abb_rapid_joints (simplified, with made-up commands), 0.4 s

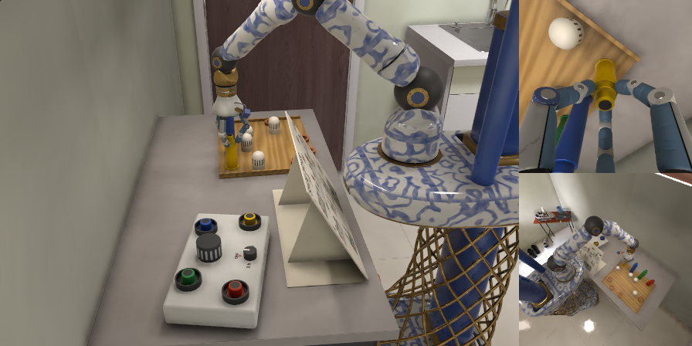R joints 21 46 -12 87 11 48 -43, 523 -255 906, 0 0 -100, 99 11 0, 31, tips 0 -23 147, 19 11 147, -21 12 146. Torso joints 578. Base. Camera 494 1039 1552, -4 -86 -51, -100 6 -3
MoveAbsJ [20.8,45.9,-11.7,87.2,11.3,48.0,-42.9], v10, fine, tool0;
g_MoveTo 30.6;
Set_thumb [0.0,-23.1,146.6];
Set_index [19.4,11.0,146.5];
Set_middle [-21.1,12.3,146.3];
Set_torso [577.5];
Set_base [0.0,0.0,0.0];

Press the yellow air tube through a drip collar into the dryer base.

g_MoveTo 11.7;
Set_thumb [0.0,-20.9,146.7];
Set_index [18.9,10.9,146.8];
Set_middle [-15.6,9.4,146.3];
Set_base [0.1,-0.1,0.0];
